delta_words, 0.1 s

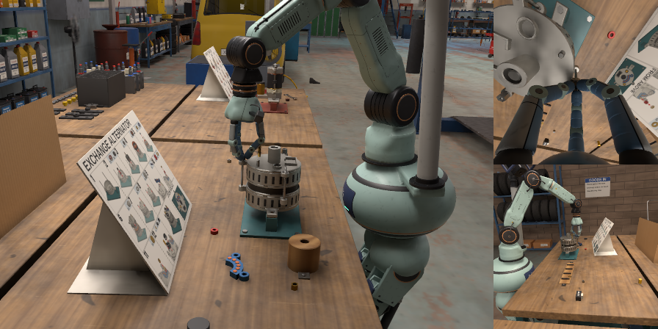R 1 365 1147, 0 100 -1, -99 0 12, 6, tips 0 -11 145, 11 4 146, -8 7 146. Base. Camera 536, 1 32 95, 100 -3 0

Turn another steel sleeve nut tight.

R left 1 up 1 cw 4 open 20t500524483i466486472m529478472 B500500500
